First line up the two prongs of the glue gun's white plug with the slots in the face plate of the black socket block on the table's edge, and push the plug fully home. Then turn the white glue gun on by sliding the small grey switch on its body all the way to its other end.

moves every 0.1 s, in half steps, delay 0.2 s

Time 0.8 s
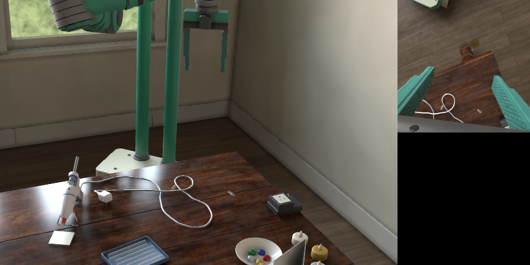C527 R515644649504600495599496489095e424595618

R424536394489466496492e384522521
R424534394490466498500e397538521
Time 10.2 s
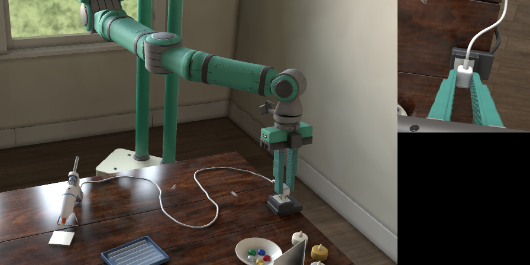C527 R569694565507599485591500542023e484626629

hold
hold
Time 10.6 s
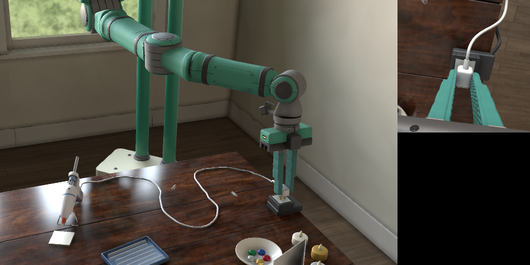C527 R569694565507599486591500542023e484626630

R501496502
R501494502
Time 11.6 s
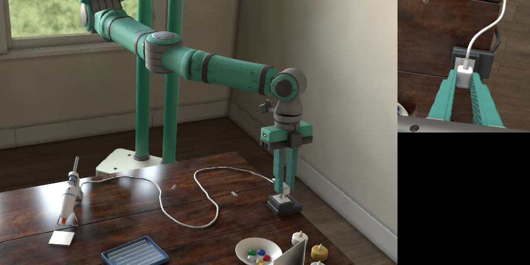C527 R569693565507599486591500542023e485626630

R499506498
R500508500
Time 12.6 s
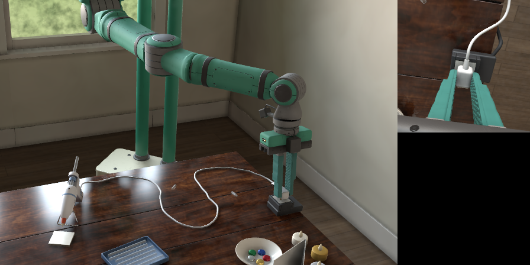C527 R569696565507599486591500542023e484627630

R501528502
R501532502
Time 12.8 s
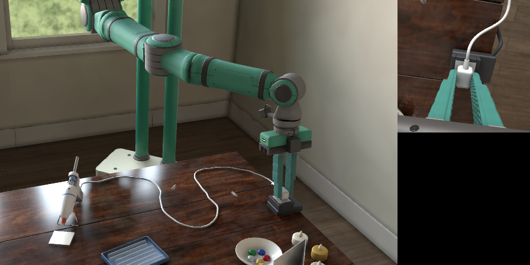C527 R569697565507599486591500542023e484627630

R500536500
R500540500
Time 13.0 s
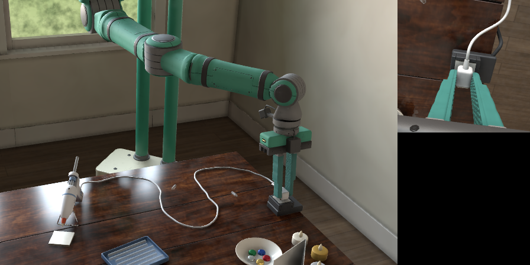C527 R569697565507599486591500542023e484628629

R500536500
R500540500
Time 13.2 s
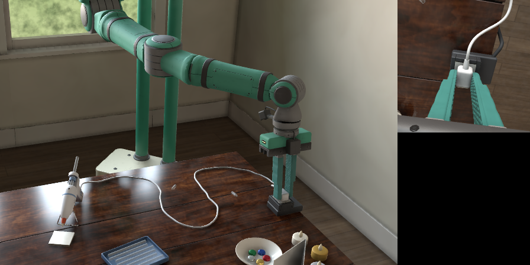C527 R569698565507599486591500542023e484628629

R501542502
R502502499
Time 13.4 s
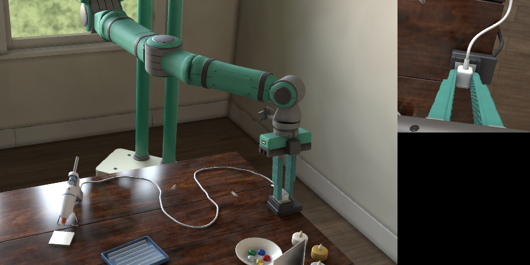C527 R569698565507599486591500542023e485628630

hold
hold
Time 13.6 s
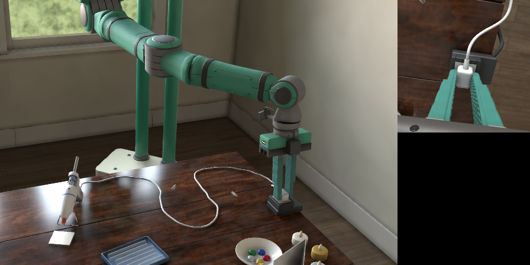C527 R569698565507599486591500542023e485628629

R497502499
R500502500
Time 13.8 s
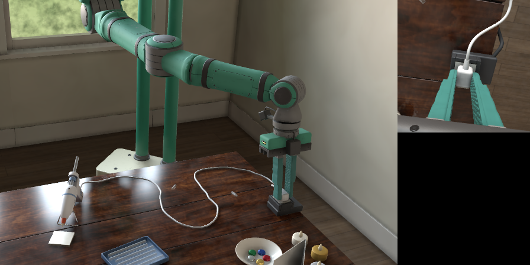C527 R569698565507599486591500542023e485628630

hold
hold
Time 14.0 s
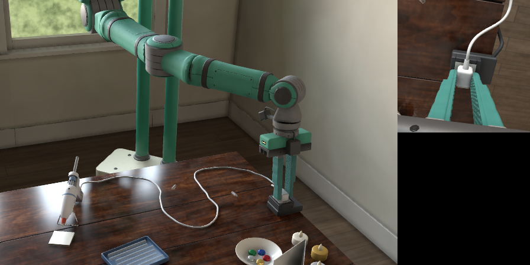C527 R569698565507599486591500542023e485628630

R501498502
hold
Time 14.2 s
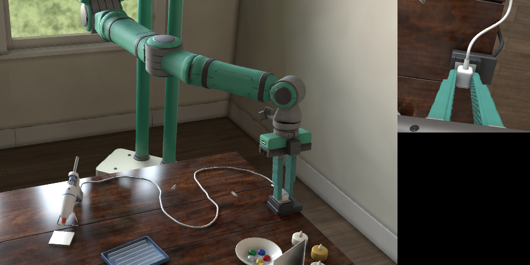C527 R569698565506599486591500542023e485628630

R501496502
R500496500
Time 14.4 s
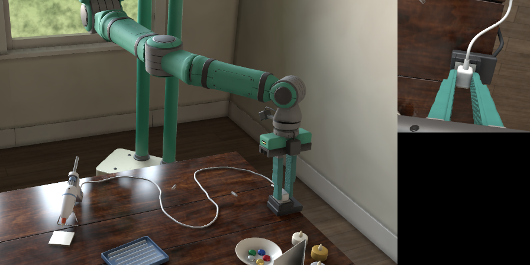C527 R569698565506599486591500542023e485628630

hold
hold
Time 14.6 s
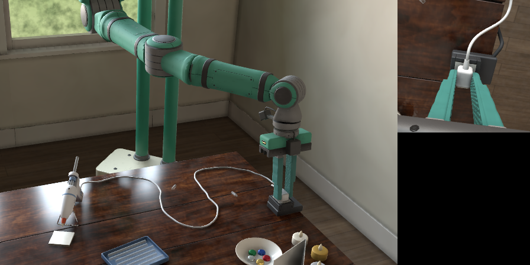C527 R569698565506599486591500542023e485628630

R497498499500500500519
R501500502
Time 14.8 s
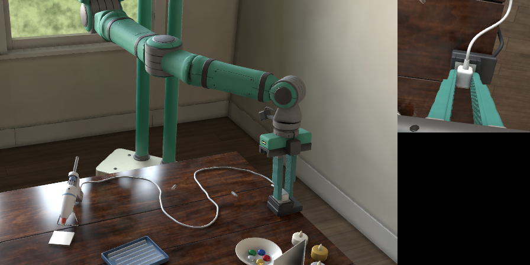C527 R569698565506599486591500542023e485628630

R501502502
hold
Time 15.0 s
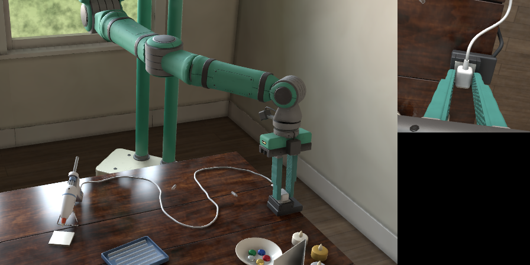C527 R569698565506599486591500543028e485628630

hold
hold
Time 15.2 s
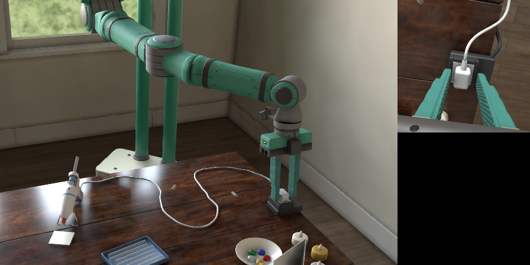C527 R569698565506599486591500542042e485628630

R499498498
hold
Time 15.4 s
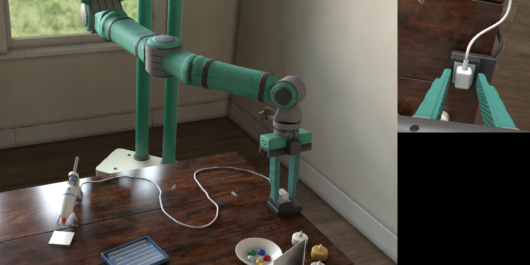C527 R569698565506599486591500542042e485628630

R500500500
R501500502
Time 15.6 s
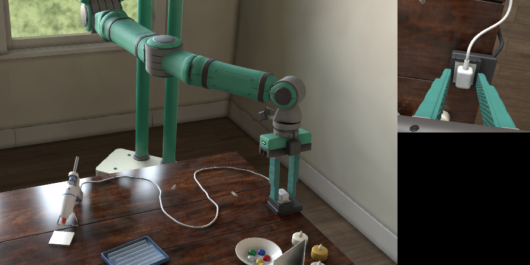C527 R569698564506599486591500542042e485628630

R501500502
R501496502
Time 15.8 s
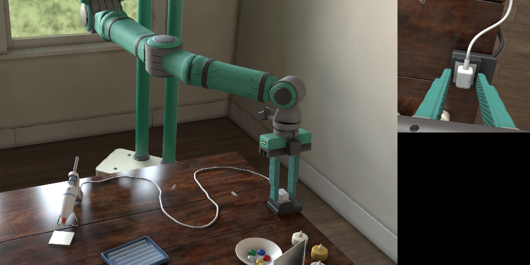C527 R569698565506599486591500542042e485628630

R497478504
R494454505500500500508
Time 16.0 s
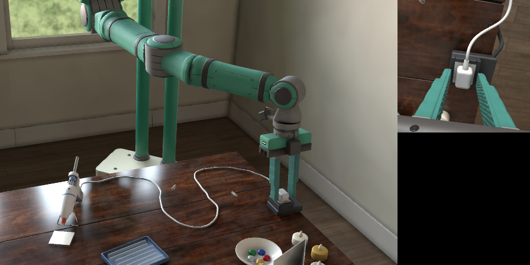C527 R569698565506599486591500542042e485628630

R480426505497502499500
R462410504495504498513
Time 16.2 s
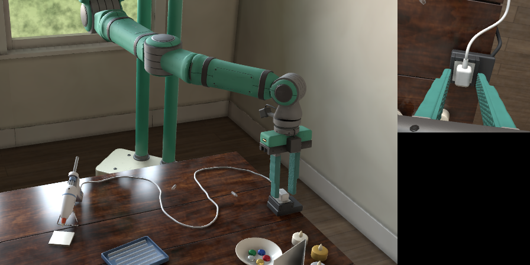C527 R569695565507599486590500543042e484627629

R439402502494506496500
R423406505493508494500
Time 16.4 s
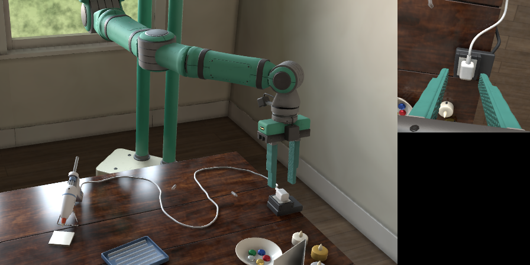C527 R566686565507599484591500541060e480623627

R399428505492510493500
R381456505492510493500e344486465
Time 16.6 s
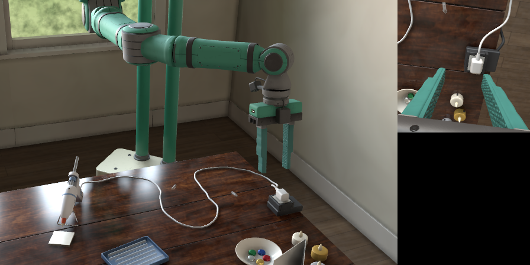C527 R559676566508598481592500539060e469618622

R367476505492510493500e338498474
R366486507489510492500e342502488
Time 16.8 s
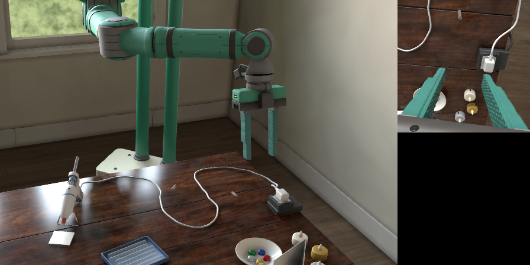C527 R547669566510597477593499536060e454613618

R364492506489512492500
R363494504492512493500
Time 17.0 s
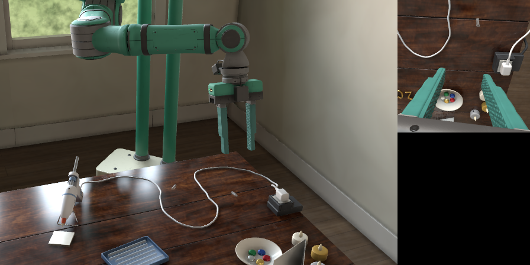C527 R533666567512595472595497532060e437613614

R365492504492510493500
R366492505490510493500e360510532
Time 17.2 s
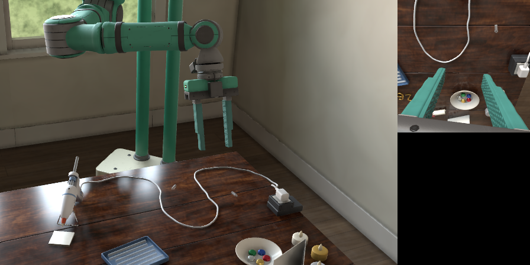C527 R518666568514593467596495528060e419613614

R366492507490510493500e365516541
R369492508491510491500e367518551
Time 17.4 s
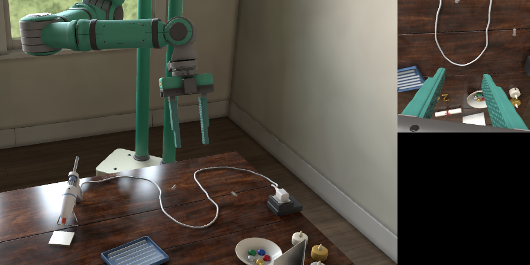C527 R503665568516592463597494525060e403613616

R365494504491510491500e368520562
R364494502491510491500e371524574
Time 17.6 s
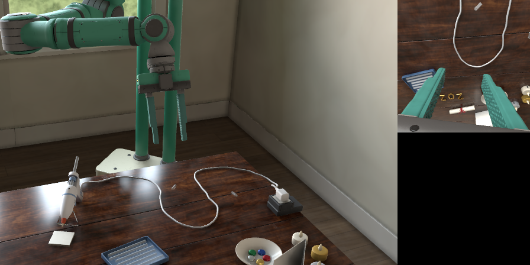C527 R490664569517590459597491522060e389615621

R365492504490510489500e377528582
R366492505491510491500e385532589
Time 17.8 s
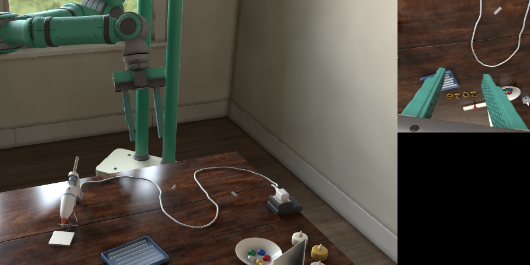C527 R475663569519587455598488519060e374617628

R370494506491510491500e396536595
R378500504491510491500e410540595
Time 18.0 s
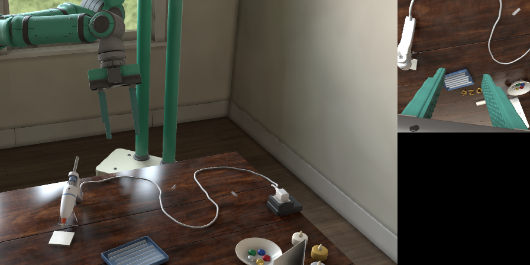C527 R463662570520585452598486516060e360620637

R402514497492508493500
R431528490493504494500
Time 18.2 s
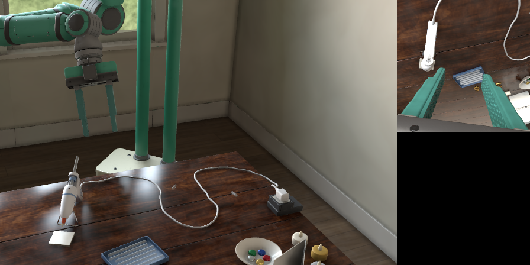C527 R446662570522582447598482512060e348625647

R465536486
R491534486500502500500
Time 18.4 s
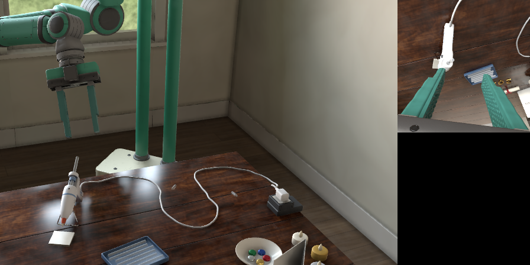C527 R436664570523580444597479511060e340629657

R504520489
R501508497
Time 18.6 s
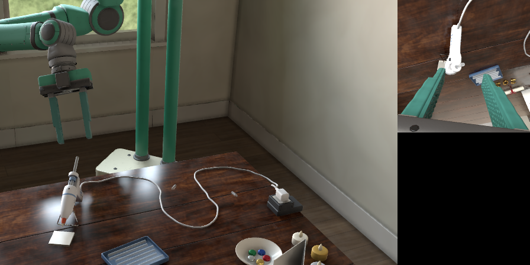C527 R433668568524579443597479510060e337634661

hold
hold
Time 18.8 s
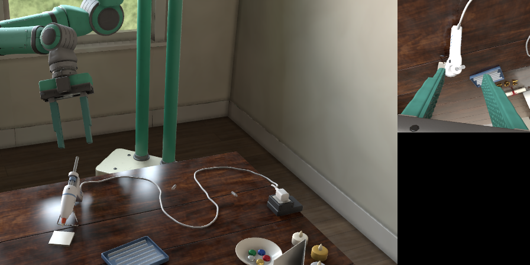C527 R433669567523579444597479510060e338635660

hold
hold
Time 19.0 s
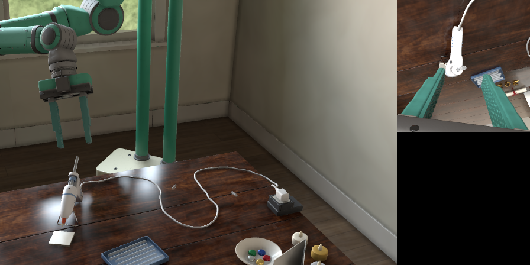C527 R433669568523579443597479510060e338635660

R505500497
R507498497
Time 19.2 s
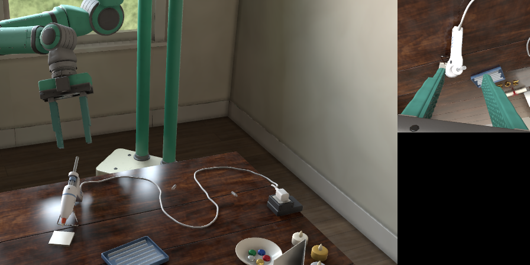C527 R433669568523579443597479510060e338635660

hold
hold
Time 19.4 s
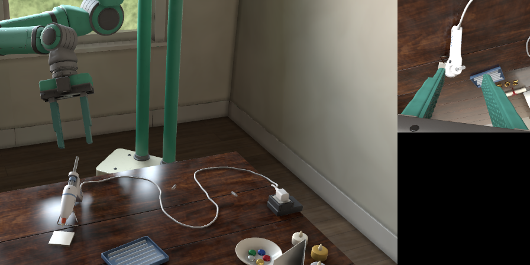C527 R434669567523579444597479510060e338635660

hold
R501500502
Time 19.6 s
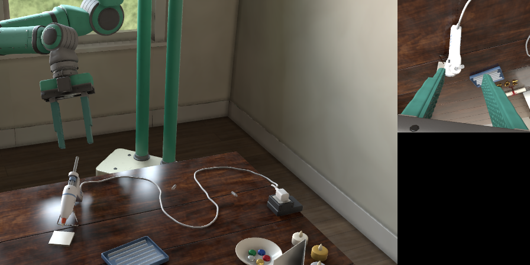C527 R434669567523579444597479510060e339634659

R504506498
R505522487
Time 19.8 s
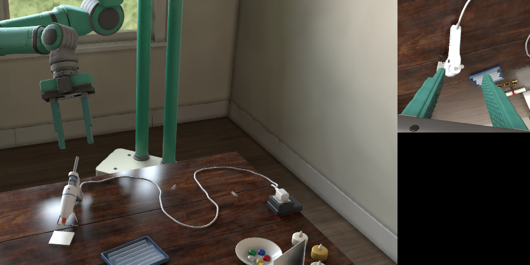C527 R434669567523579444597479510060e339634659

R508536474
R513546465
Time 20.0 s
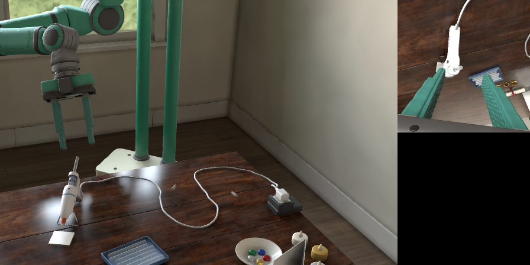C527 R435670567523579443597479510060e339635659

R514548465
R514540474e517530485
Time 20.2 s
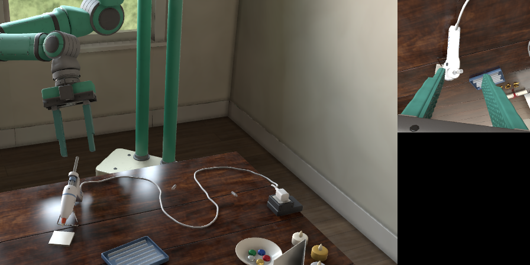C527 R436675564523579444597479510060e340637657

R509530481
R508524483
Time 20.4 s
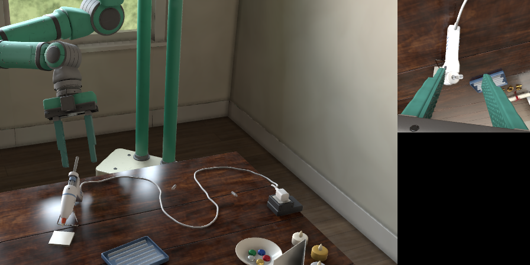C527 R437680560523579444597479510060e342640655

R507520486
R504514489
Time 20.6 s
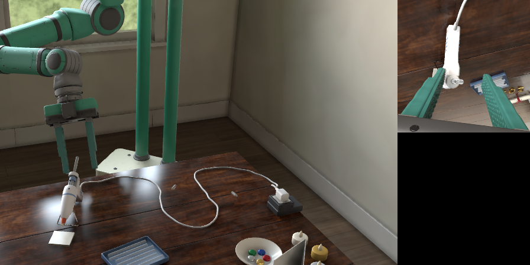C527 R438683558523579444597479510060e344642654

R500510491
R499506494
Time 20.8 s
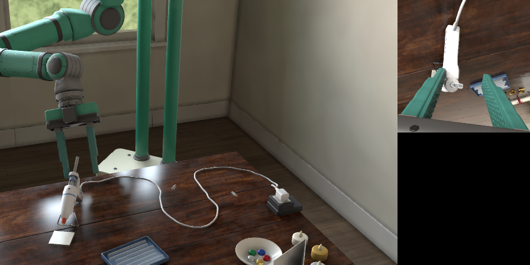C527 R439685556523579444597479510060e345644653

R499506494
R499506494
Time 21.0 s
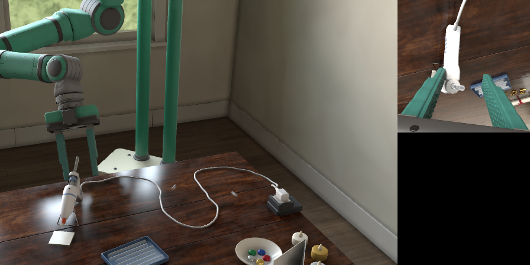C527 R439686555523579444597479510060e345644653

R500506496
hold
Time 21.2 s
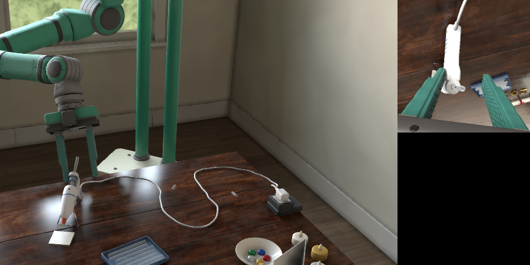C527 R439687555523579443597479510060e345645652

hold
hold
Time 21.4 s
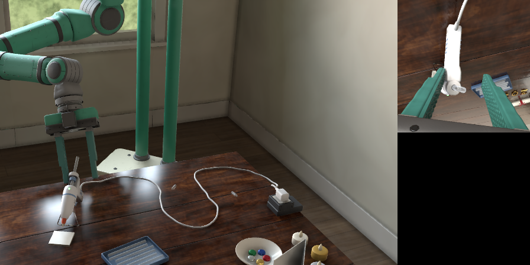C527 R439687554523579443597479510060e346645652

hold
hold
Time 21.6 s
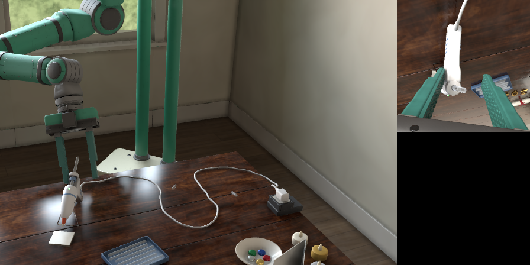C527 R439687554523579443597479510060e346645652

R496500502
hold
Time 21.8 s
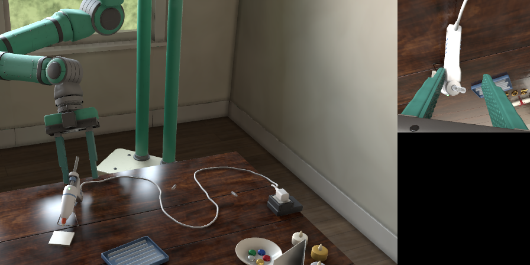C527 R439687554523579443597479510060e346645652

hold
hold
